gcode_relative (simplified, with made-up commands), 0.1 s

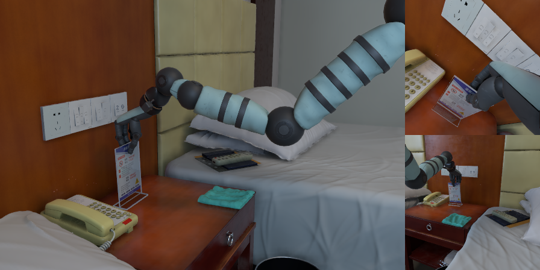R 690 114 719, 9 0 -100, 99 7 9, 0, tips 15 37 123, 21 51 125, 5 50 124, -11 49 122, -28 49 109. Base. Camera 43 991 1007, 41 -88 -22, -91 -42 0

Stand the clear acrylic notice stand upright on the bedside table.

G91 G1 X0.0 Y0.2 Z-2.2
